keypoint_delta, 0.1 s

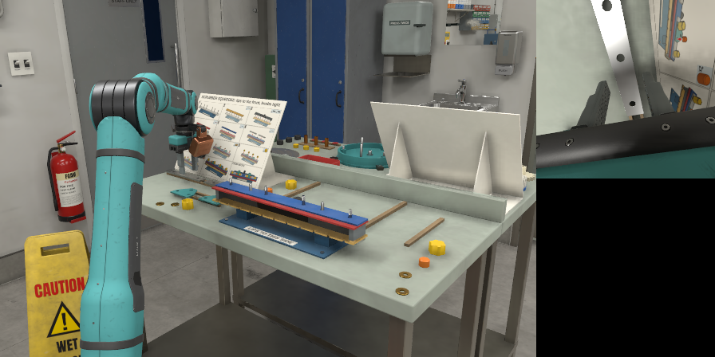R -282 439 1549, 0 100 0, 67 0 74, 44. Base. Camera 477, -1 30 96, 100 3 0

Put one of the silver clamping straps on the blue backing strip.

R500503500 B500500500
